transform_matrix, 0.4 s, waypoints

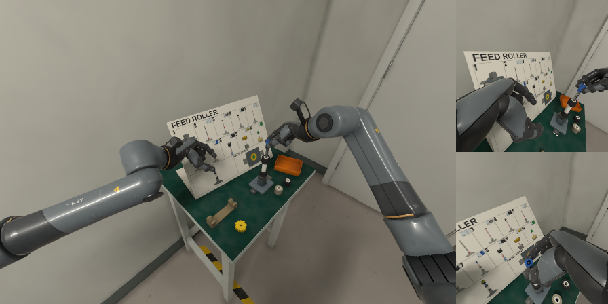R 641 -67 212, 0 67 -74, 97 -19 -18, 3, tips 17 33 123, 25 61 125, 6 44 67, -13 42 60. L 551 120 188, 16 -74 -66, -98 -21 0, 24, tips 16 -18 123, 26 -74 125, 6 -44 75, -13 -40 66. Base. Head 7 39. Camera 135 11 572, 77 10 -63, 13 -99 0
right matrix: 0.262 0.965 -0.003 0.641 0.716 -0.192 0.671 -0.067 0.647 -0.178 -0.741 0.212; gripper: 0.003; thumb: 0.017 0.033 0.123; index: 0.025 0.061 0.125; middle: 0.006 0.044 0.067; ring: -0.013 0.042 0.060
left matrix: 0.135 -0.978 0.157 0.551 -0.644 -0.208 -0.737 0.120 0.753 -0.002 -0.658 0.188; gripper: 0.024; thumb: 0.016 -0.018 0.123; index: 0.026 -0.074 0.125; middle: 0.006 -0.044 0.075; ring: -0.013 -0.040 0.066
base: 0.000 0.000 0.000
head: 0.129 0.681

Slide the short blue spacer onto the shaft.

right matrix: 0.256 0.967 0.005 0.640 0.711 -0.192 0.676 -0.067 0.654 -0.170 -0.737 0.173; gripper: 0.000; thumb: 0.018 0.038 0.122; index: 0.024 0.055 0.124; ring: -0.013 0.041 0.059
left matrix: 0.137 -0.979 0.152 0.551 -0.649 -0.205 -0.733 0.119 0.749 0.002 -0.663 0.187; ring: -0.013 -0.040 0.067
